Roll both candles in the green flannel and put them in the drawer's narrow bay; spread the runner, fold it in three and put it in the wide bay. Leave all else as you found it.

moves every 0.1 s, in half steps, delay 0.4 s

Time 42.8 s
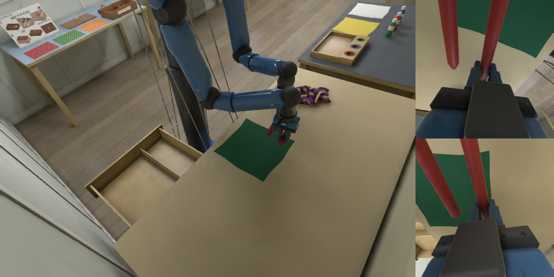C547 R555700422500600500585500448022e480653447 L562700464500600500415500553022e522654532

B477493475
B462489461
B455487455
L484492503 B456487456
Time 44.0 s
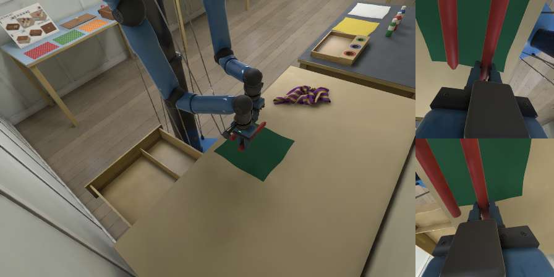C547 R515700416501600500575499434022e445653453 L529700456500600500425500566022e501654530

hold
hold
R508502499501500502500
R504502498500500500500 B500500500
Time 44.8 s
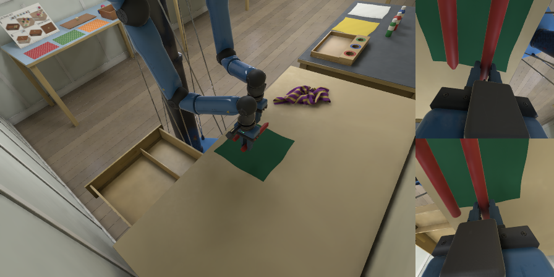C547 R516700415500600500575500434022e446653453 L530700456500600500425500566022e501654530

R506574524 L505572487
R502568514 L504566489
R500552509 L502552495
R498534505502500499510 L499534498500500500510
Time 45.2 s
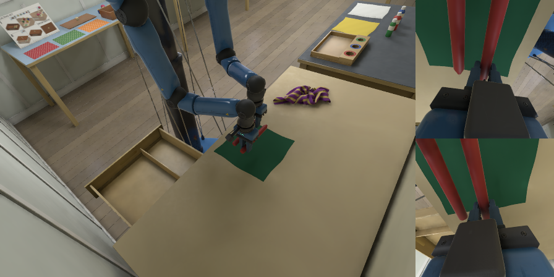C547 R515708419500600500575500434022e444653455 L529708454500600500425500566022e501654529

R498518501500500500506 L498518501500500500506
hold
hold
hold
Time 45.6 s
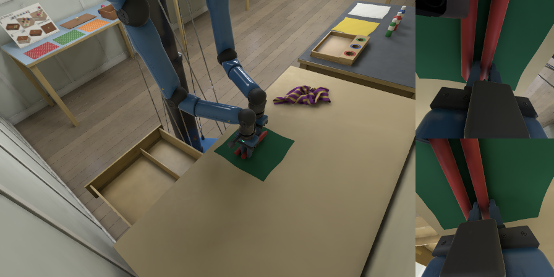C547 R516722422500600500575500434022e443654456 L530722452500600500425500566022e502653527

hold
hold
hold
hold
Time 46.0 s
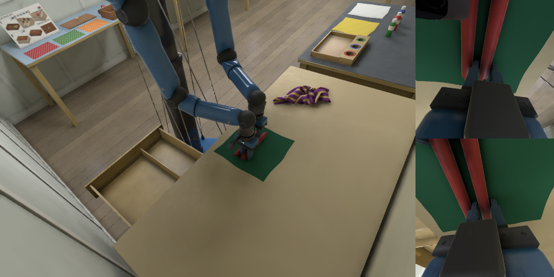C547 R515723422500600500575500434028e444654456 L530723452500600500425500566028e502653527

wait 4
R500498500
L500498500
R500484500 L500484500
R500466500 L500466500
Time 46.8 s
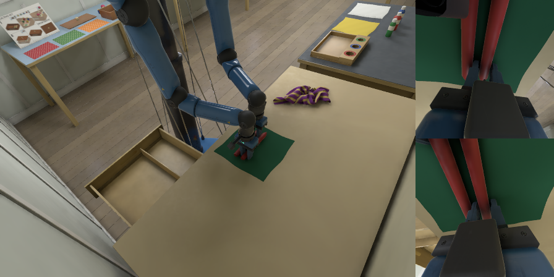C547 R515723422500600500575500434028e444654456 L530723452500600500425500566028e502653527

R485452506 L497452512
R462448512500500500504 L491448530500500500504
R439460520 L487460550
R418482527500500500506 L484482564500500500506
R410496529 L483496571
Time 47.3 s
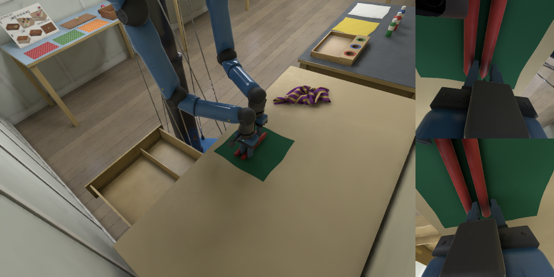C547 R515718422500600500575500434028e443654456 L530718453500600500425500566028e502653527

R410498529501500502504 L483498571
R425498524 L485498559
R445500518 L489500544
R465500511 L494500527
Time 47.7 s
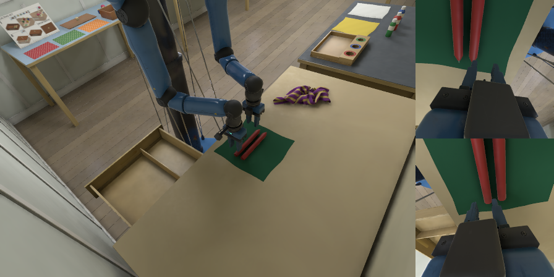C547 R501711426500600500575500434034e432656461 L527711464500600500425500566034e499655537

hold
hold
hold
R500500500
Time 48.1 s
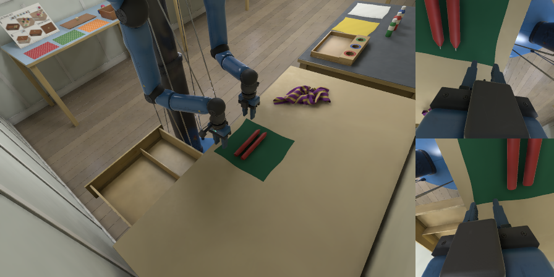C547 R485711431500600500575500434036e415655470 L524711476500600500425500566034e493656550

R498504501 L498504501
R496518502 L496518502
R495534502 L497534503
R495546502 L497546503
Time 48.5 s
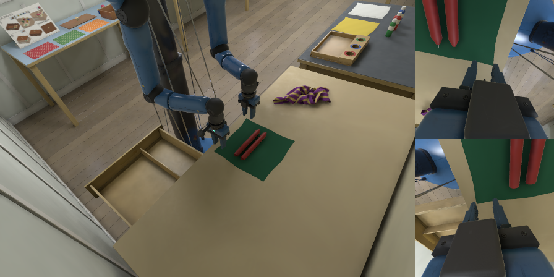C547 R485711431500600500575500434036e415655470 L524711476500600500425500566034e493656550

R498548501 L498548501
R500538500 L500538500
R500524500500500500494 L502524499500500500496
R502510499 L503510497
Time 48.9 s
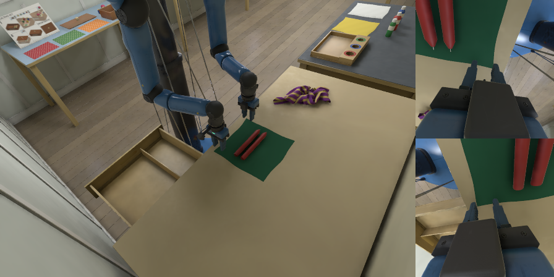C547 R484718432499600500575500434036e415655470 L523718477500600500425500566034e493656551

R503504497500500500490 L503504497500500500490
R507504495500500500490 L505504496
R507504495500500500490 L507504495500500500490
R507504495500500500490 L507504495500500500492
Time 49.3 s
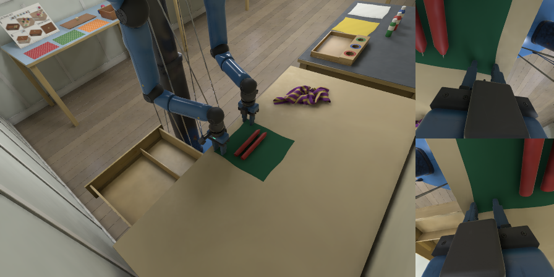C547 R484723432500600500575500434036e415655470 L524723477500600500425500566034e493656550

R506504493500500500490 L507504495500500500490
R506504493500500500490 L505504498
R505504496500500500491 L505504498500500500494
R505504496500500500492 L507504495500500500494
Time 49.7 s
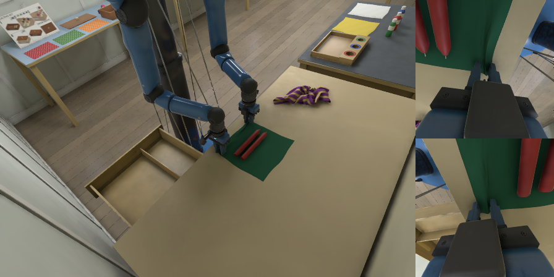C547 R485723431500600500575500434026e416655470 L524723476500600500425500566017e494656549

R507504495500500500492
R505504496500500500492 L503504497
R503504497500500500494 L504504498
L504504498
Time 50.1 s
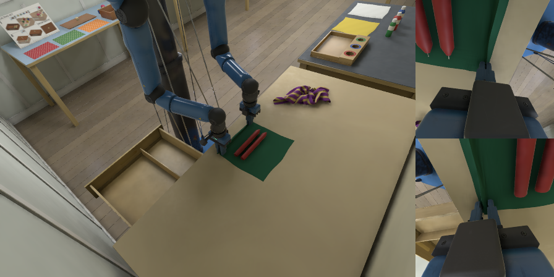C547 R486723430500600500575500434016e417656469 L526723475500600500425500566002e494656548

hold
hold
R508484492503500503500 L510484493503500503500
R515464485505500507500 L518466486505500507500
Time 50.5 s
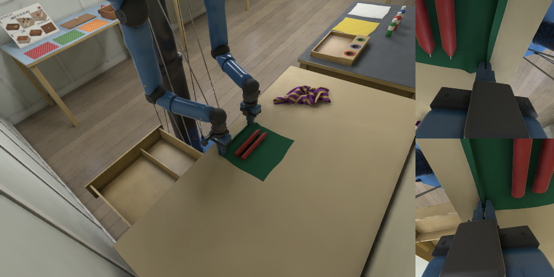C547 R487723429500600500575500434008e418656468 L526723474500600500425500566002e494656547

R522454480508500508500 L525454478508500509500
R524454476509500511500 L529452476511500510500
R531458471513500514500 L532458473513500514500
R536464467514500518500 L535466469514500516500
R539478465515500520500 L539478465516500517500
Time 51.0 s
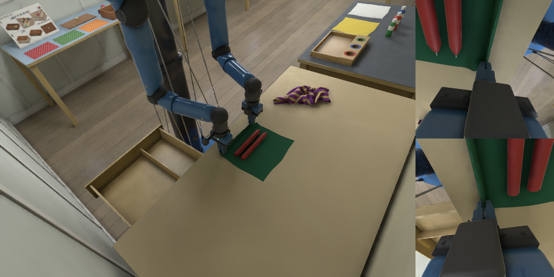C547 R489718427497600502575504434008e423656466 L529718472497600502425496566002e497656542

R539492465517500519500 L541492464517500519500
R536508467517500519500 L537508466517500519500
R533520470516500517500 L533518470516500517500
R527526477514500516500 L527524477514500516500
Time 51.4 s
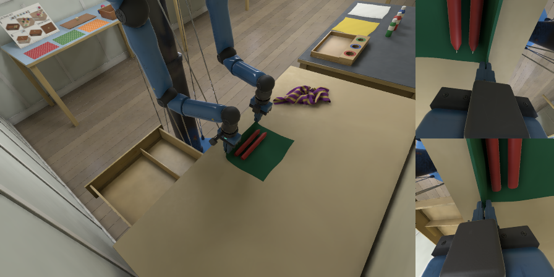C547 R495710422488599511574516435008e435655458 L535711467488599511426484565002e504654531

R519526483510500513518 L520526485512500512524
R509516492505500507500 L510518493507500506500
R503504497 L504506498
R498498501500500500500
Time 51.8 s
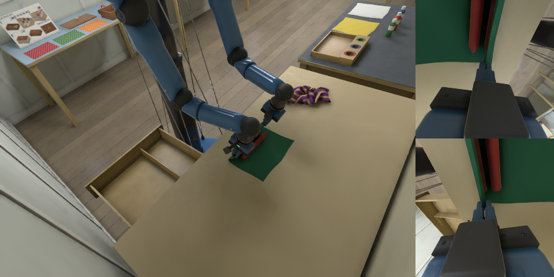C547 R504712414473593525570537439008e456648443 L544712459472593524430463562002e519644509

R498498501
hold
hold
R504500498 L501498497
